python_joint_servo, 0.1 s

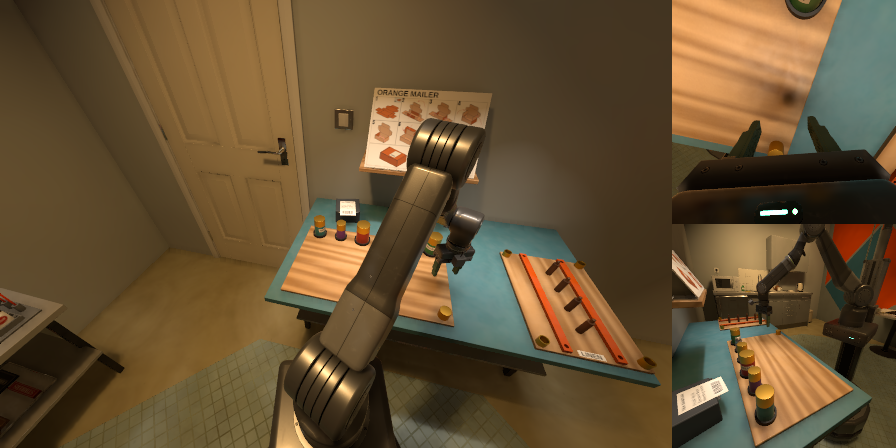R joints 40 54 78 0 48 -44, 443 -409 864, 0 0 -100, 7 -100 0, 67. Torso joints 489. Base. Camera -83 -6 1540, 76 -3 -65, -4 -100 0
arm.servo_j([0.701, 0.939, 1.355, 0.003, 0.843, -0.777])
arm.gripper.move(0.067)
torso.move(0.489)
base.move(0.000, 0.000, 0.000)

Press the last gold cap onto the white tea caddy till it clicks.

arm.servo_j([0.751, 0.907, 1.493, 0.000, 0.742, -0.824])
